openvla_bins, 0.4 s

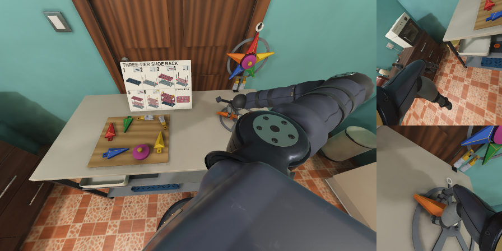R 263 -76 815, 0 61 79, 29 -76 59, 39, tips 16 18 124, 24 70 125, 7 74 125, -10 43 56, -22 42 50. L -464 409 235, 0 61 79, 76 52 -40, 96, tips 15 12 123, 21 -106 124, 4 -106 125, -13 -107 122, -28 -104 102. Base. Head -49 52. Camera 624, 0 -61 -79

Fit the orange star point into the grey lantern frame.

128 131 132 128 128 128 65 127 125 128 128 129 128 128 129 128 128 128 128 128 128 128 128 128 128 128 128 128 255 128 128 128 128 128 128 128 128 128 128 128 128 128 128 128 128 128 128 128 128
